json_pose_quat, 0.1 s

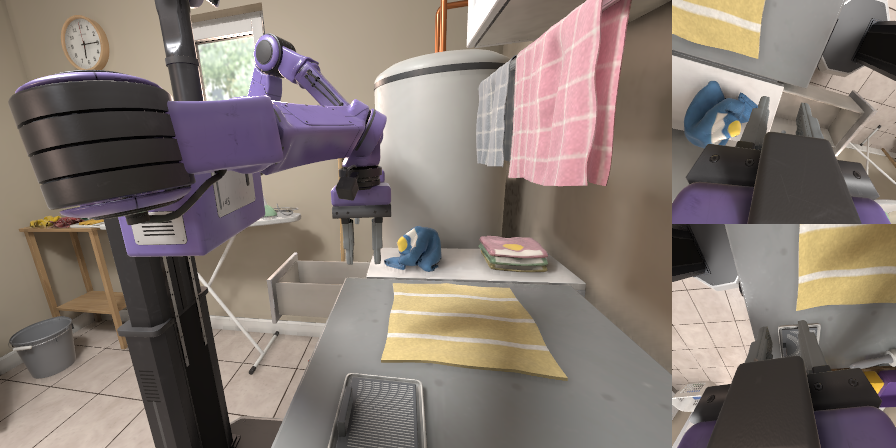R 426 -167 1033, 0 0 -100, 100 2 0, 36. L 423 102 1033, -1 0 -100, -100 -2 1, 37. Base. Camera 454 -669 1222, -14 96 -25, 99 13 -6
{"right": {"position": [0.426, -0.167, 1.033], "rotation": [0.002, -0.700, -0.714, 0.001], "gripper": 0.036}, "left": {"position": [0.423, 0.102, 1.033], "rotation": [0.000, 0.714, -0.700, -0.004], "gripper": 0.037}, "base": [0.000, 0.000, 0.000]}

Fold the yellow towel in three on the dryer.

{"right": {"position": [0.426, -0.166, 1.033], "rotation": [0.001, -0.701, -0.713, 0.002]}, "left": {"position": [0.422, 0.103, 1.033], "rotation": [0.000, 0.714, -0.700, -0.003]}, "base": [0.000, 0.000, -0.058]}
